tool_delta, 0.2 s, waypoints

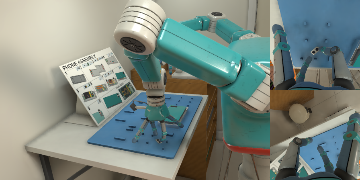R 159 354 1245, 1 100 0, -9 0 -100, 22, tips 0 -18 123, 96 0 108, 0 18 123, -96 0 109. L 45 449 755, 1 100 0, -38 0 92, 30, tips 0 22 123, 94 0 111, 0 -21 123, -96 0 108. Base. Camera 480, -3 33 94, 100 9 0

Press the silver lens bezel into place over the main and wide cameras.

R500500500500500500499t500500500i500500500m500499500r500500500 L500500500500500500501t500500500i502500498m500500500r500500501 B500500501
